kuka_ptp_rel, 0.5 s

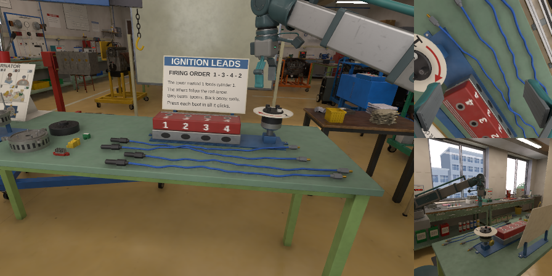R joints 45 110 135 92 -7 -112 -18, 485 -466 278, -11 -6 -99, 49 87 -11, 96. Torso joints 582. Base. Camera 612 288 389, 7 -92 -38, -100 -9 3

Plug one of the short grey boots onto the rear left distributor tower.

PTP_REL {A1 9.27, A2 -2.63, A3 14.0, A4 15.1, A5 -3.83, A6 -1.36, A7 -28.11}
